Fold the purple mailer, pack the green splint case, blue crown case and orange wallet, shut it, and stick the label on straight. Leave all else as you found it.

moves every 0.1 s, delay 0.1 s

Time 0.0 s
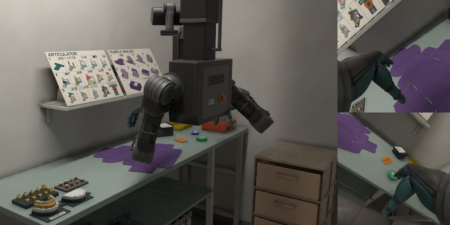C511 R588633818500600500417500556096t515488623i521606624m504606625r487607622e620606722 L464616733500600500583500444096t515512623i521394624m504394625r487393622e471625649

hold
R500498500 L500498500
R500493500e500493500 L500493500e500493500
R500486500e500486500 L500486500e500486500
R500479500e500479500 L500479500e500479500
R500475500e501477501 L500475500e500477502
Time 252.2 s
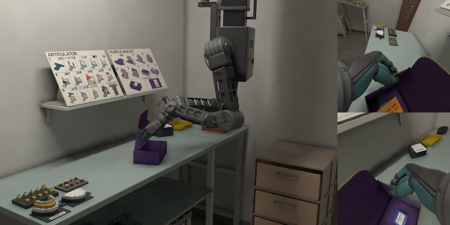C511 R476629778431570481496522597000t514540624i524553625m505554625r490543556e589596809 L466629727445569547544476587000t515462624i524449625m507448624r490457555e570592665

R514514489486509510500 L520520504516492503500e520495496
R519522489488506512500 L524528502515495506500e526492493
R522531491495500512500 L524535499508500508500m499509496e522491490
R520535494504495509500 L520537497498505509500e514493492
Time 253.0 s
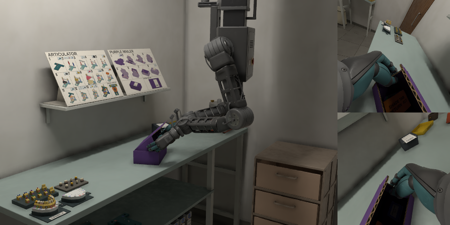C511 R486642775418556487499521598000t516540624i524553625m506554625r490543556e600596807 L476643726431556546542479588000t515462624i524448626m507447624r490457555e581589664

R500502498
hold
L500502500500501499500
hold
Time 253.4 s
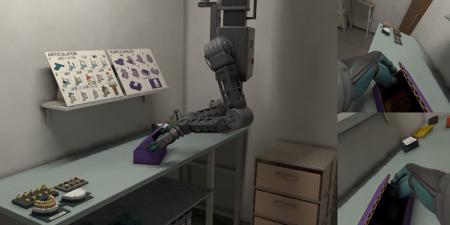C511 R487642775418557488499519598000t516539624i524553625m506554625r490543556e599596806 L476643726431556546543481588000t515462624i524448626m507447624r490457555e580589664

hold
Rt501509497i499496498m500495497
Rt499500500i500499500m500500501
Rt500498500i500502500m500502500 Lt503483494i497512495m499505497
Rt500496500i500504500m500504500
Rt500490500i500512500m500511499r500499502
Rt500489500i500514500m500513499r500499505
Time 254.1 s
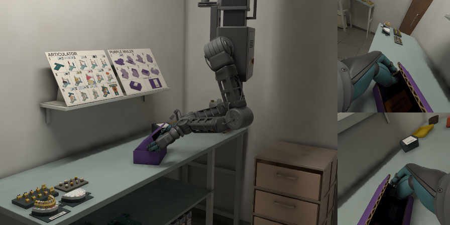C511 R487642775419557487498519598004t516537624i524555625m506556625r490543556e599596806 L476644726432557546543481588000t515462624i525448626m507447624r490457555e580590664

Rt500492500m500512499r500499505 L500501500
Ri499503500m500504500r500499506
Rm500499501r500499505
Ri500498500r500499504
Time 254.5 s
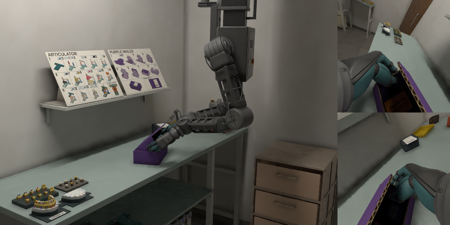C511 R486642775419557487498520598027t515527624i524569625m506569624r490541562e599596806 L476644726432557546543480588000t515462624i525449626m506448624r490457555e580590664

hold
Lt503483494i495512495m499504498
R506495500
R517486499
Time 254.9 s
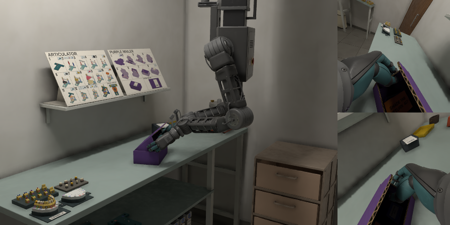C511 R486642775419557487498520598025t516527624i524567625m506567625r490540565e599596806 L476644726432557546543480588000t515462624i525449626m506448624r490457555e580589664

R524478507
R523475524502499500500
R514476533506498499500
R506479527513496499500
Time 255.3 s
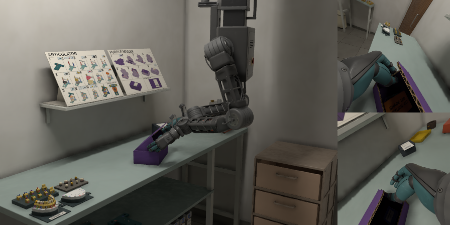C511 R494635778419557487497519598025t516527624i524567625m506567625r490540566e607595811 L476644726432557546543480588000t515462624i523449626m506447624r490457555e580589664

R498482514518495498500e495498515
R495485505520494498500
R494486501520494498500
R495488499520494498500
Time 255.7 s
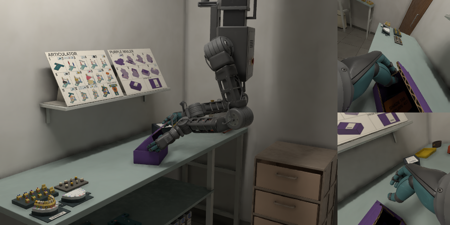C511 R495627786421561494491498600025t516527624i524567625m506567625r490540566e607594818 L476644726432557546543480588000t515462624i523449626m506447624r490457555e580589664

R495488498520494498500
R494489497520493497500 Li497513494m500504499
R493489496519493497500
R492489495519493496500
